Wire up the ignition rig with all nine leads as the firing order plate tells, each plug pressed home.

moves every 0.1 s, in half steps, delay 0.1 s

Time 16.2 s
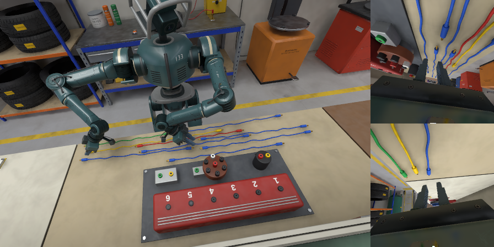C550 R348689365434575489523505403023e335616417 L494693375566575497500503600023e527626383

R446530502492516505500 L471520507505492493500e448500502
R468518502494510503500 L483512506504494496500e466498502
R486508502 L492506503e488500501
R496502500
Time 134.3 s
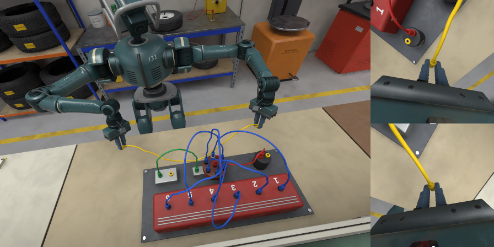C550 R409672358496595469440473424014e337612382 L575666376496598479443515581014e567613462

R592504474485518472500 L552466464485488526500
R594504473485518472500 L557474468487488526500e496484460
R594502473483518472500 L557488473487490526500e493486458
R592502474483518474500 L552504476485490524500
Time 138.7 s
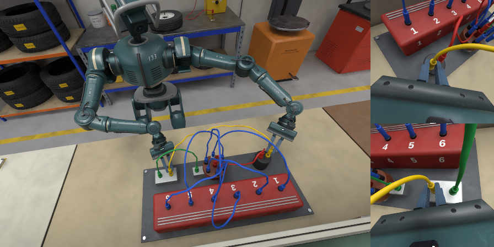C550 R464689333526571435408500462014e377636375 L584682350457571444421501562014e562622437

R498532502502500500500 L500534500504498498500
R498540502506500501500 L502540500506500497500
R498540502 L502544502508500497500
R498538504509500505500 L502540502
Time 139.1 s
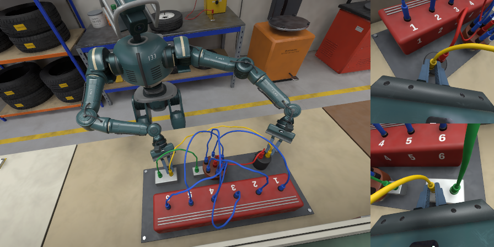C550 R464693333527570435408501462014e377639375 L584686350458571444421501561014e561624435

L502542502
R498540502 L502542502509502495500
hold
hold
R500520502507500505500 L500522500506502497500
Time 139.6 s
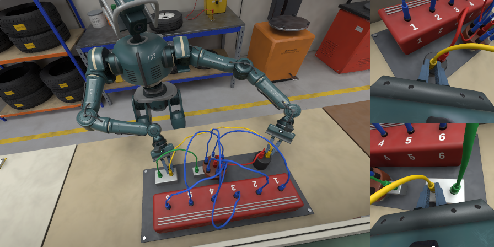C550 R464693333528570434408501462014e377639376 L584686350458571443420501561014e561625434

R500504500502500504510 L500504500504502498510
R500500500502500502509 L500500500502502500509
R500500500502500502500 L498496498500500500500
hold
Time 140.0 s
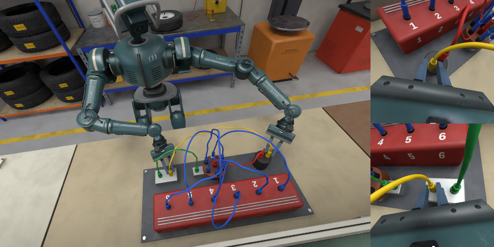C550 R464693333527571435408500462023e376639375 L584686350457571444421500561023e562624436

R498498502 L502498502
R497494506 L505496506
R494488515e494488497 L507492509
R489476527 L512484517
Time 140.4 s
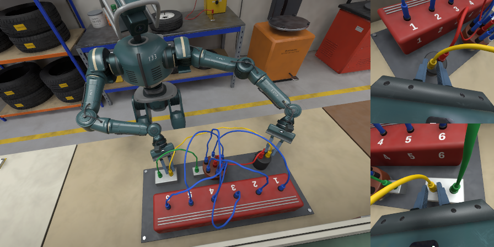C550 R464693334527571435408500462023e376639375 L584686350457571444421500561023e562623436

R483466542 L519478522
R478458557 L523470530
R473452565500500500506 L528466537
R470450576e475480497 L531466543
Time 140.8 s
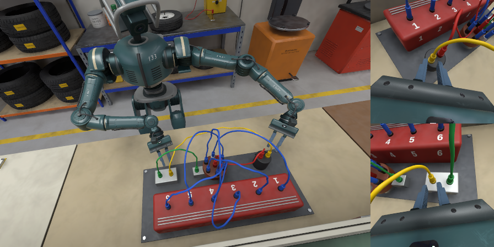C550 R461687341527571435408500462023e372635374 L587682354457571444421500561023e563621440

R467450582500502500513e481478496 L533464545500500500509
R465452584e488484497 L533460547
R465454582500500500510e492486499 L531458547500500500518
R468458578e500488498 L525458544
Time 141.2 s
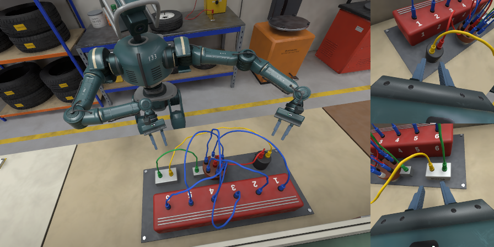C550 R453674361527571435407500462039e367631374 L595672365458571444421501561032e565618447

R472464570e509474495 L520462538500500500509
R479474551e513460492 L513472527
R487484532e511460493 L508482515
R496494515e508476495 L503492506
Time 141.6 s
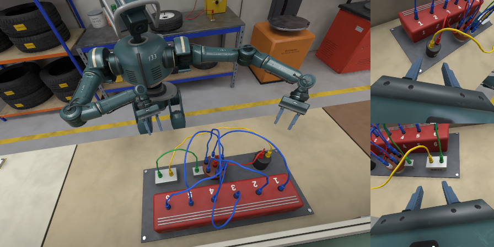C550 R447666375527570434408500462048e368626373 L599664373458571444421501561050e566616453

R500500504502500502503
hold
R500500500
hold
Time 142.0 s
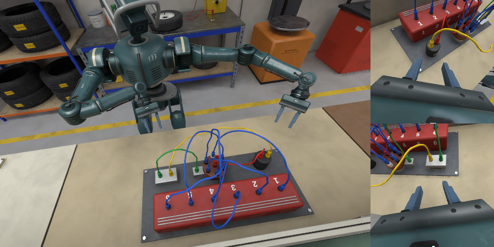C550 R446665377527571435408500462051e369622372 L600663374457571444421500561050e567616454

hold
hold
hold
hold
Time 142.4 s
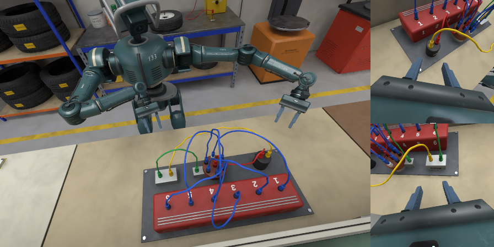C550 R446665377527571435408500462051e369622372 L600663374457571444421500561050e567616454

hold
hold
hold
hold
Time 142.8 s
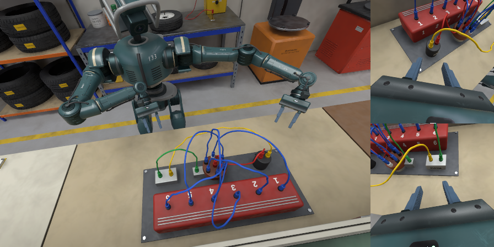C550 R446665377527571435408500462051e369622372 L600663374457571444421500561050e567616454

done
